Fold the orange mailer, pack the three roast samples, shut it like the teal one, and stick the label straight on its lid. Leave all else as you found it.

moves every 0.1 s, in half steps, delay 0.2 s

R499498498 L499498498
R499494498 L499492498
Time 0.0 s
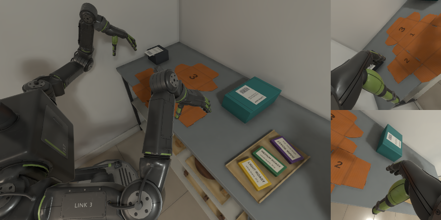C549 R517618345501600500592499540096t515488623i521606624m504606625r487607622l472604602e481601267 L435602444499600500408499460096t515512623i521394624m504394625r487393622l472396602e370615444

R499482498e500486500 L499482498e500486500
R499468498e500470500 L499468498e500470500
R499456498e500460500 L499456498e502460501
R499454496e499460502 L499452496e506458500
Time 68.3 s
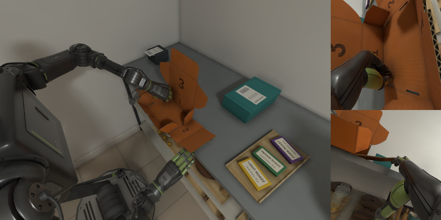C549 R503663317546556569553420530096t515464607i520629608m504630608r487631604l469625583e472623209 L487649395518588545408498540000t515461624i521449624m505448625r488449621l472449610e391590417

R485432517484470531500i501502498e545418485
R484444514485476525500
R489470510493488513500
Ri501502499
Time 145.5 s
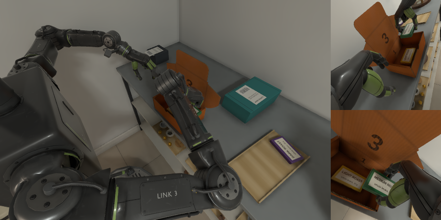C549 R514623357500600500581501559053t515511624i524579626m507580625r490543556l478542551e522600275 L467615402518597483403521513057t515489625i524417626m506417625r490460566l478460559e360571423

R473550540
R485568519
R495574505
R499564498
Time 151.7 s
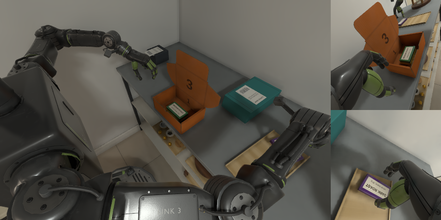C549 R609635318500600500595500532071t515504624i524590626m507590625r490540566l479539560e526591263 L467615402519597483403521513057t515489625i524417626m506417625r490460566l478460559e360571423

R497540497500502500500
R497548497
R496540499
R497532497
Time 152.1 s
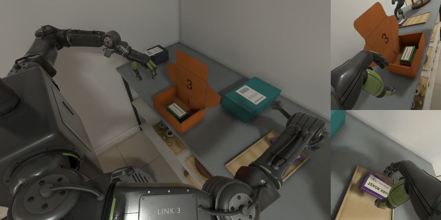C549 R609641317500600500595500531071t515504624i524590626m507590625r490540566l479539560e525593263 L467615402519597483403521513057t515489625i524417626m506417625r490460566l478460559e360571423

R497526497
R498514499
hold
R499502498498502499500
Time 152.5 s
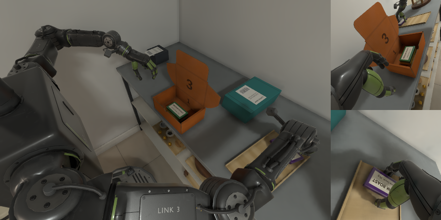C549 R609648317500600500595500531071t515504624i524590626m506589625r490540566l479539560e524597264 L467615402519597483403521513057t515489625i524417626m506417625r490460566l478460559e360571423

Rm500501500
hold
R497500497t500506500i500496500m500494501
Rt500512500i500490500m500488501
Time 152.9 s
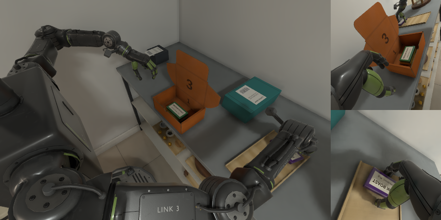C549 R609648317501600500595499531070t515504624i524590626m507589625r490540566l479539560e524597265 L467615402519597483403521513057t515489625i524417626m506417625r490460566l478460559e360571423

Rt500512500i500490499m500488500
Rt500511500i500490500m500488500
Rt500499500i499500500m500499500
Rt500505500i499499500m500498499r500500499l500500499
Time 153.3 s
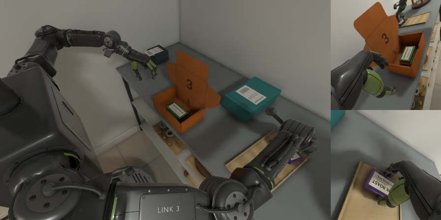C549 R609648317501600500595499531055t515512625i524581625m507581626r490540566l479539560e524597265 L467615402519597483403521513057t515489625i524417626m506417625r490460566l478460559e360571423

Rt501510499i499498500m500496499r500500497l500500497
Rt501512499i500496500m500495499
Rr500500497
Rt500512499i500493499m499492499r500500497l501501498
Rl501501498
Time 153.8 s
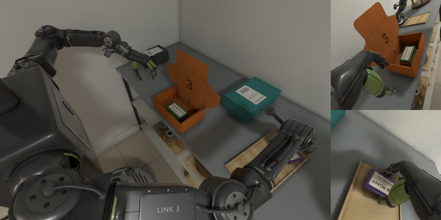C549 R609648317501600500595500531053t515513624i524581626m507581625r490540562l479539557e524597265 L467615402519597483403521513057t515489625i524417626m506417625r490460566l478460559e360571423

Rr500500497l501501498
Ri500495500m500493499r500500497l500500498
hold
R499496498r500501498l500500498
R499478498
R497454497
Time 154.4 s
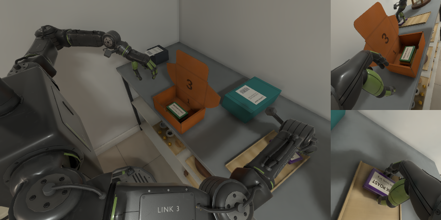C549 R609648317501600500595500531053t515513625i524581626m506581625r491540558l479540553e524597265 L467615402519597483403521513057t515489625i524417626m506417625r490460566l478460559e360571423

R494428498r499501499l500501499
R488416499502498501500e511466482
R470418502500496500500
R450432503500496500500r500501499l500501499
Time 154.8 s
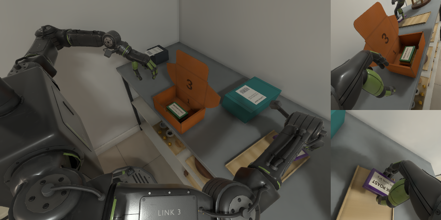C549 R608637317500600500595500531053t515513625i524581626m506581625r490541557l479541552e525594263 L467615402518597483403521513057t515489625i524417626m506417625r490460566l478460559e360571423

R428454508499494502500
R408470511499492502500
R391482512500490500500
R381490512501490502500
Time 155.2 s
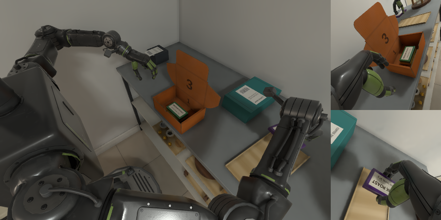C549 R596625319500600500594500534053t515513625i524581626m506581625r490542556l478542551e526590254 L467615402519597483403521513057t515489625i524417626m506417625r490460566l478460559e360571423

R379494513501490502500
R378496515499488502500
R378496515499488502500e495502480
R378496515499490502500
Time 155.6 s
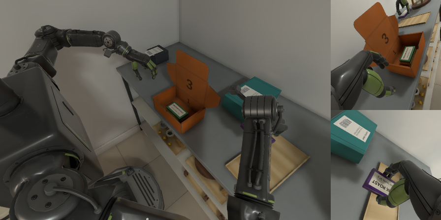C549 R570623323501600500591499541053t515513625i524581626m506581625r490542556l478542551e524593243 L467615402519597483403521513057t515489625i524417626m506417625r490460566l478460559e360571423

R381494520499490502500
R384496525499490502500
R393498538499490502500
R404500551499490502500
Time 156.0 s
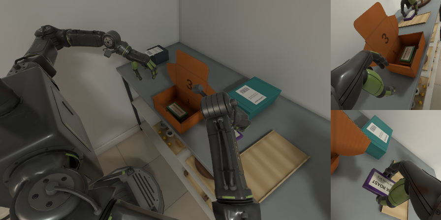C549 R545622327501600500588499548053t515513625i524581626m506581625r490542556l478542551e523595241 L467615402519597483403521513057t515489625i524417626m506417625r490460566l478460559e360571423

R416500567499492502500
R425502579499492502500e501508598
R433502588500492500500
R437502591500494500500
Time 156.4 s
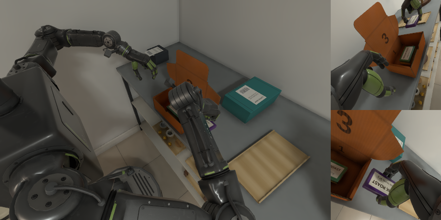C549 R525622340500600500584500554053t515513625i524581626m506581625r490542556l478542551e524598254 L467615402518597483403521513057t515489625i524417626m506417625r490460566l478460559e360571423

R439504589500494500500
R442508586500494500500
R450520572502494501500
R460534556e476512550
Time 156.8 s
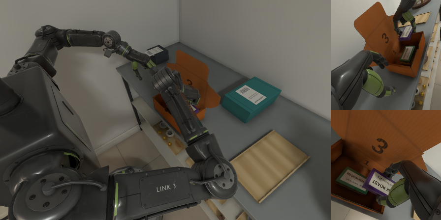C549 R512624360500600499581501558053t515513625i524581626m506581625r490542556l478542551e521600277 L467615402518597483403521513057t515489625i524417626m506417625r490460566l478460559e360571423

R477554533e481520524
R490564516502498499500
R495558503
R499542498
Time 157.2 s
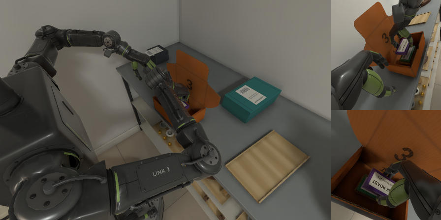C549 R505633372500600500580500560053t515513625i524581626m506581625r490542556l478542551e516602289 L467615402519597483403521513057t515489625i524417626m506417625r490460566l478460559e360571423

R501520498500500500500
R499504498
R499498498
hold
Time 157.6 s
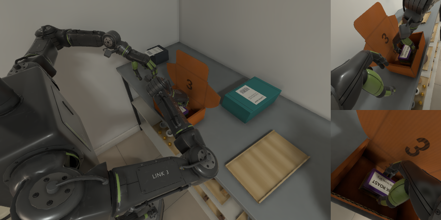C549 R504641372500600500580500560053t515513625i524581626m506581625r490542556l478542551e514607288 L467615402519597483403521513057t515489625i524417626m506417625r490460566l478460559e360571423

hold
hold
R501498496
R502498494
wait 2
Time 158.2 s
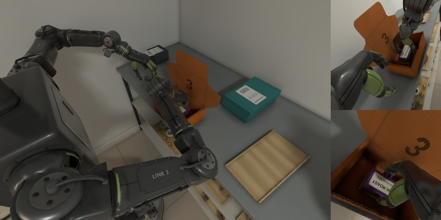C549 R504641372500600500580500560053t515513625i524581626m506581625r490542556l478542551e514607288 L467615402519597483403521513057t515489625i524417626m506417625r490460566l478460559e360571423

hold
Rt500506500i500497500m500497500
Rt499500500i500499500m500499500
Rt500498500i500502500m500502500
Rt500496500i500505500m500504500
Rm500504500
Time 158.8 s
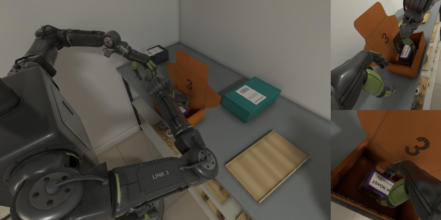C549 R504641372500600500580500560054t515512625i524581626m507581626r490542556l478542551e514607287 L467615402519597483403521513057t515489625i524417626m506417625r490460566l478460559e360571423

hold
Rr500498503l500500503
Rr500498506l501498505
R499492498r500499505l501497506
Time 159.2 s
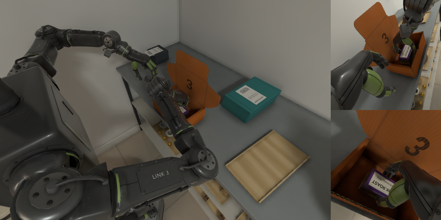C549 R504641372500600500580500560062t515508625i524586626m507585626r490542556l478542551e514607287 L467615402519597483403521513057t515489625i524417626m506417625r490460566l478460559e360571423

R499480498r500500503l500499503
R498458493500498500500r500500502l500500502
R497432487501494498500r500500502l500500502
R504424476499482496500r500500502e524458488
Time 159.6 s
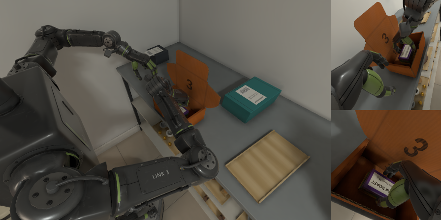C549 R504640372500600500580500560063t515508625i524586626m507585626r490540562l479540557e514607288 L467615402519597483403521513057t515489625i524417626m506417625r490460566l478460559e360571423

R512434462500466494500r500500502
R520446447499454489500r500500502
R525454438499446487500r500500502l500499501
R525458436499442487500
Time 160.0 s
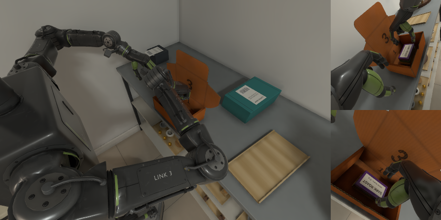C549 R505625367503600500570498571063t515508625i524586626m507585626r490540564l478540559e519599284 L467615402519597483403521513057t515489625i524417626m506417625r490460566l478460559e360571423

R527460437499440487500 L501496498502502499500
R528460441500440485500l501500500 L508488502508510494500
R531460446504442486500 L519474507518522488500
R534460457506444485500 L526464511527530482500
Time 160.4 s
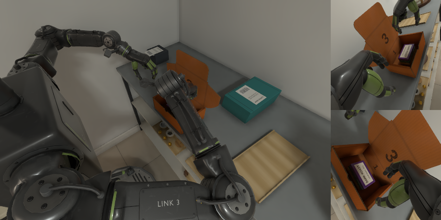C549 R511616354513599502534493594063t515508625i524586626m507585626r490540566l478539560e525594263 L467615402519597483403521514057t515489625i524417626m506417625r490460566l478460559e360571423

R537460469509446482500 L532460513532536480500
R541460480512448478500 L531458515533538478500
R546462491516450477500e496488462 L531458515533540476500
R548462500520452478500 L531458516535540476500
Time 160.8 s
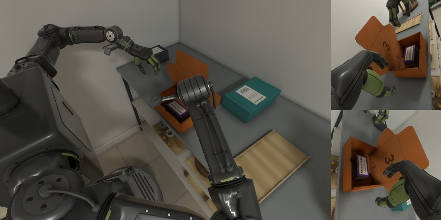C549 R518608345523596513490489599063t515508625i524586626m507585626r490540566l479539559e525589246 L473608405528596496412528538057t515489625i524417626m506417625r490460566l478460559e364571424

R550462505523452477500 L533460517535540478500
R548466507522452479500 L533462515533540478500
R545472510518452480500 L534468513530540481500
R537482516515450483500 L534480511525544484500e550504505
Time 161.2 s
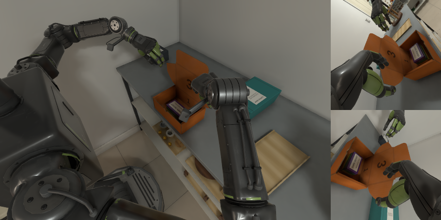C549 R529599346529589536453481586063t515508625i524586626m507585626r490540566l479539559e524588240 L481599409546589508434528569057t515489625i524417626m506417625r490460566l479460559e371571426

R526496526511446489500 L535494507516548488500e565508505
R516510533508446494500 L539510502508550492500e578514502
R507520537505450497500 L540524496503550497500
R501530535502460499500 L536532491501540498500
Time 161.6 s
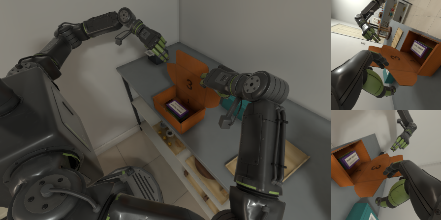C549 R538595350521581556422479559063t515508625i524586626m507585626r490540566l479539559e525591248 L489594411559580505464521591057t515489625i524417626m506417625r490460566l479460559e382573427

R496540530501474498500 L528540487501524498500
R493534519501488498500 L517534490502512499500
R495514505 L506514493
L499500496500500500500
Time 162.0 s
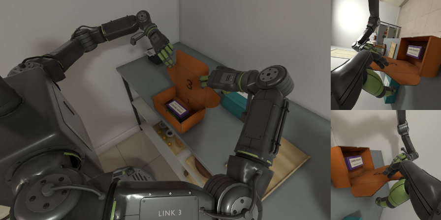C549 R538602358503579561408479533063t515508625i524586626m507585626r490540566l479539559e525593264 L498602409560579487493521597057t515489625i524417626m506417625r490460566l479460559e398577425

R499498498
L498498499
hold
hold
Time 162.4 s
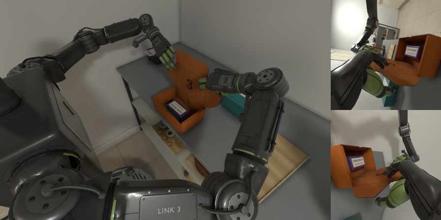C549 R538604359503579561407479531063t515508625i524586626m507585626r490540566l479539559e525593265 L498604409560579486495521598057t515489625i524417626m506417625r490460566l479460559e400578425

R498498499
hold
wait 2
R501510498500506500500t500502500i499499500m500498500 L498508499500492500500
R501520496498514501500t501513499i499494500m500493499r500500498l500500499 L498518499499484502500
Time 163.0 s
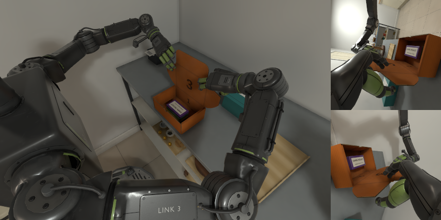C549 R538604359503579561407479532063t515508625i524586626m507585626r490540566l479539559e525593265 L498604409560579486495521598057t515489625i524417626m506417625r490460566l479460559e400578425

R494514492497528503500t501504500i500499500m500497500r499500500l499500500 L495512495497472503500
R487500493497538505500t501515498i500492499m500492498r500500498l500500498e499506448 L491500487495462503500e453490506
R484496492498544508500t500495500i500501500m500502500r500500501l500500501 L488494484495456503500e447480506
R483496493498546508500t500493500i500501500 L490494485495454503500
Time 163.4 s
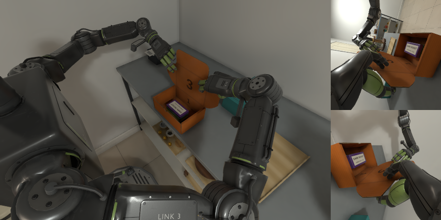C549 R538607359511580559414478546052t515515624i524583626m507581625r490540565l478539559e525596261 L498607409560580495478522595057t515489625i524417626m506417625r490460566l478460559e395579426

R480498497498544508500t500489501m499504501 L493496481493456504500
R481496501500544508500t501494500m499504501 L497496479491456502500
R479498503500542508500t502497500 L500496477491458502500
R478498505500540508500t503498500 L498496475491462502500t502499500
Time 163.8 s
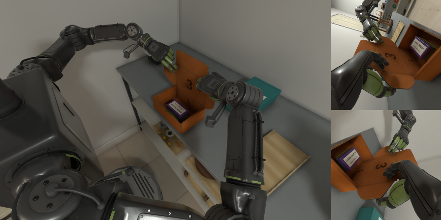C549 R534607358525582551435475572059t513508624i524583626m507582625r490540566l478539560e524596250 L496606406556582511447525581058t514490625i524417626m506417625r490460566l479460559e385575427

R478498506502538509500t502505500i500498500m499498500l500500499 L501498473492464500500
R475500510502536509500t502512500i500496499m500495499r500500498l500500498 L504498470490466499500t502498500
R477500510502532509500t502519499i499493499m500492498r500500497l501500497 L505498472490470497500t502497500e512502501
R486498507502518507500t501503500i500502500m500502500r500500501l501500501 L504498485494480498500t502497500e510516503
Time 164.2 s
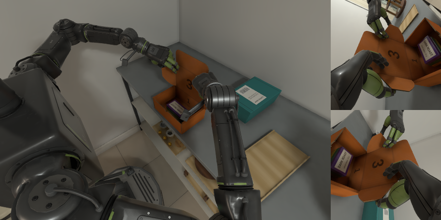C549 R530607359535583543460471587060t514507624i524582626m506582625r490540566l478539559e524594247 L496606402550584522426528561059t514491624i524417626m506417625r490460566l479460559e383567426

R495498503501506502500t501497500m500505501r500500502 L501498496498492499500t502497500
Rt502493500l500500502 Lt502497500
Rt502495501m500504501 L499498498t502497500
Rm500504501
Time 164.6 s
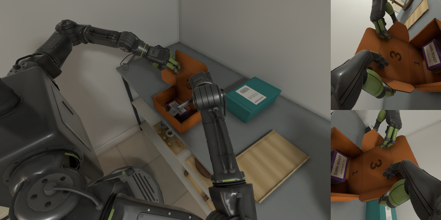C549 R528607360536584540471469591053t514512624i523582625m506580625r490540566l479539560e524595248 L497606399548584525420531551058t515490624i524417626m506417625r490460566l479460559e384568426

Rt502499501m500504501
Rm500504501 Lt502497500
Rm499504500
R499498498t502502500m499504500
Rm499504500
